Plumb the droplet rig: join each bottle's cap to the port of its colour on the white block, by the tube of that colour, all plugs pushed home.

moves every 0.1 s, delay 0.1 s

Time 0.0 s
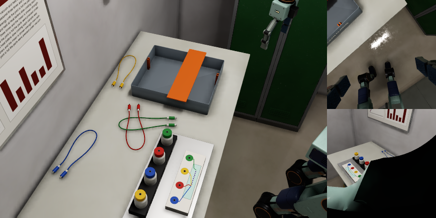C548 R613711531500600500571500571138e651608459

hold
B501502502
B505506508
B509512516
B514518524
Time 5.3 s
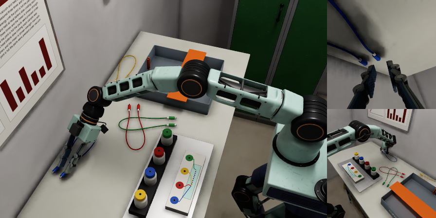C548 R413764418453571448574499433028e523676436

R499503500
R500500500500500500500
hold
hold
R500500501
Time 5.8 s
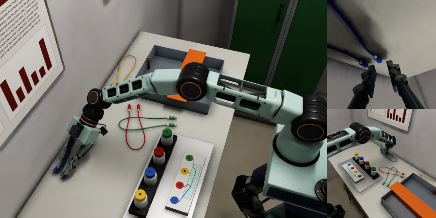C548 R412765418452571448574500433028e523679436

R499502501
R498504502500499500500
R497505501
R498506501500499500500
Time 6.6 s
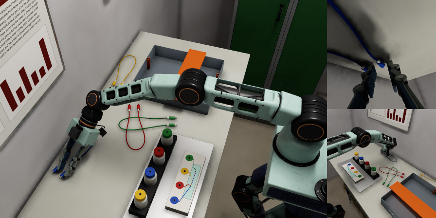C548 R411769419453571447575500434028e522685436

R500505500
R500505501
R500505500
R500505500
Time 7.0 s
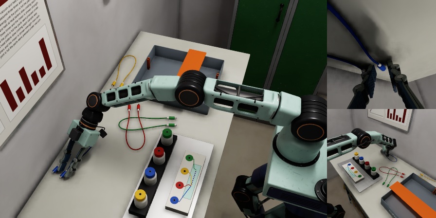C548 R411771419453571447575500434028e522687436

R500500500
hold
hold
hold
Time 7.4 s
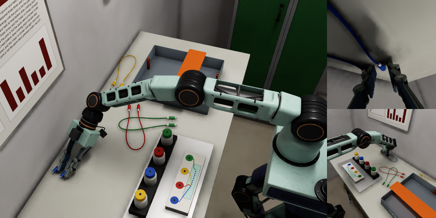C548 R411771419453571447575500434028e522687436

hold
hold
R500501500
R500502500500500500472
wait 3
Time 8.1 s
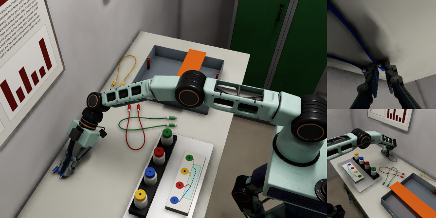C548 R411771419453571447575500434013e522687436

hold
hold
hold
hold
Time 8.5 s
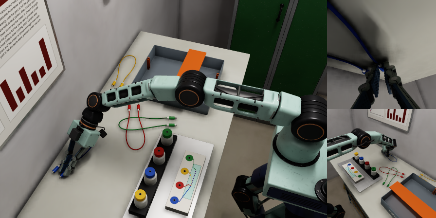C548 R411771419453571447575500434012e522687436

R502490499
R505478498501500499500
R511464498505499499500
R519460495510498498500
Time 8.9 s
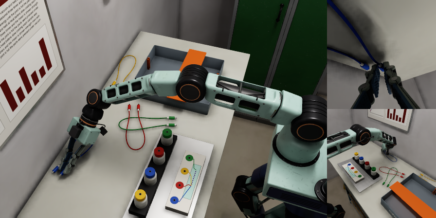C548 R412765419453572448575501434011e522681436

R527460492518498497500
R532465491525497495500
R534469491528497493500
R535473491529496492500
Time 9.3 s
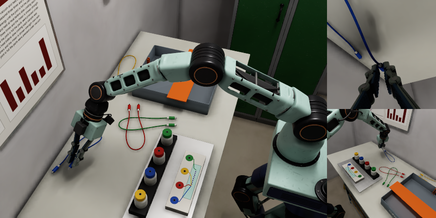C548 R425749415459586469578515439011e529652424

R538476490528496491500
R541477490527496491500
R543480490526496490500
R544483490526496488500
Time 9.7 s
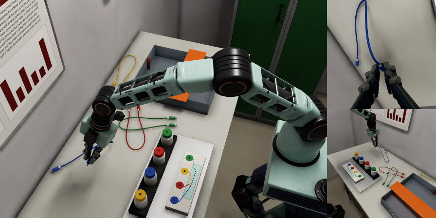C548 R442738411471596504583527452011e540636399

R545486489526496487500
R545488489525496487500
R545491490524496486500
R546495490524497485500
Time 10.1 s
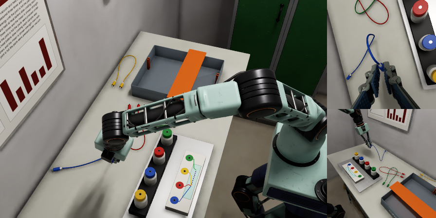C548 R462732406487592536591525468011e550633378

R545499490524497484500
R544502490523498484500
R540508491518499487500
R533512493513499490500
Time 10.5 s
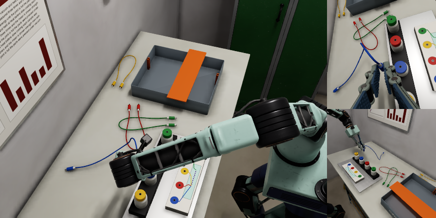C548 R481732401505577564597513478011e556639362

R522515496507500494500
R511515498
R504509499
R501503499
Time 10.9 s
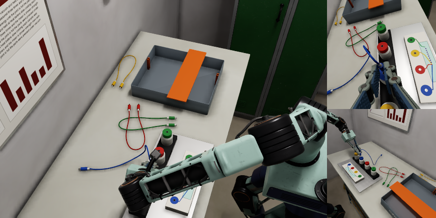C548 R489738400510570571597507479011e558644355

hold
R500500500
hold
hold
